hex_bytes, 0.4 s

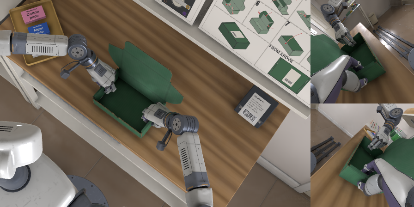R 92 1479 458, -5 100 7, -78 -8 62, 4, tips 15 37 122, 22 56 123, 5 57 123, -10 43 55, -22 42 51. L -87 1479 591, 7 100 -2, -82 7 58, 4, tips 15 -36 123, 22 -55 123, 6 -56 123, -10 -44 56, -22 -42 51. Base. Camera 2385, 7 94 34, 100 -7 0

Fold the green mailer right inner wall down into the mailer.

8098178818987FA814FF580080080080080080080080080080080080080080080080C7E788277A7F87F8FFF800800800800800800800800800800800800800800800800800800
